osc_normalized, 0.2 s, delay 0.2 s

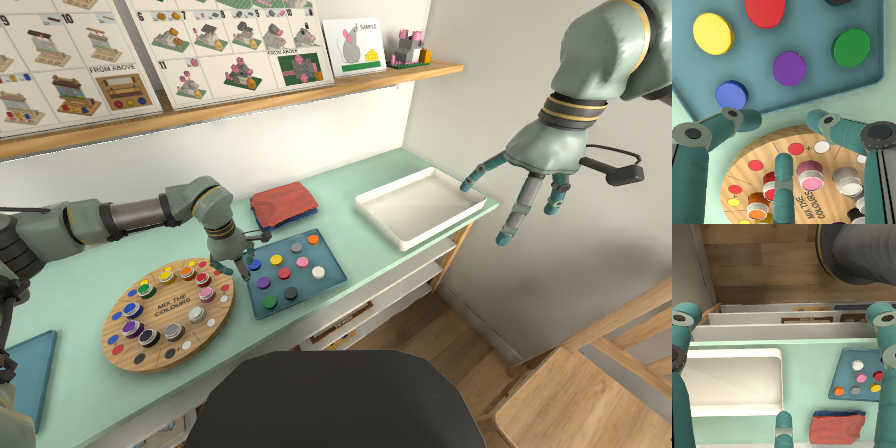R 425 -309 1112, 0 0 -100, 0 100 0, 142, tips 0 -82 147, 71 41 147, -71 41 147. L 480 246 858, 0 0 -100, -79 -62 0, 45, tips 0 30 146, 26 -15 147, -26 -15 147. Base. Camera 111 -5 1381, 72 -1 -70, -1 -100 0

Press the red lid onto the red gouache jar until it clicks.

[-0.002, 0.000, 0.001, 0.000, 0.000, 0.000, -1.00, 0.000, 0.000, 0.000, 0.000, 0.000, 0.000, 0.000, 0.000, 0.000, -0.002, 0.000, 0.001, 0.000, 0.000, 0.000, 0.37, 0.000, 0.000, 0.000, 0.000, 0.000, 0.000, 0.000, 0.000, 0.000, 0.035, -0.129, -0.044]
